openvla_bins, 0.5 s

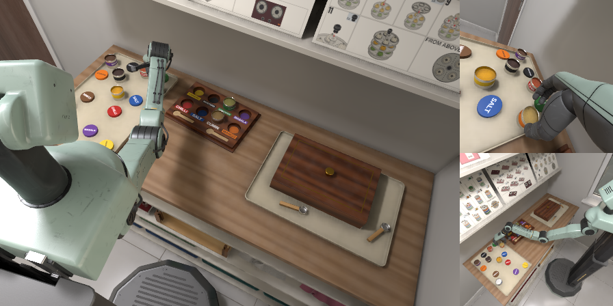R -324 -315 1375, -6 56 83, -37 -78 50, 60, tips 19 17 148, 31 95 150, 8 95 150, -13 49 80. Base. Camera 1075, 5 -55 -83

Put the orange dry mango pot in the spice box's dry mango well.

133 129 135 128 131 132 133 128 128 128 128 128 128 128 128 128 128 128 128 128 128 128
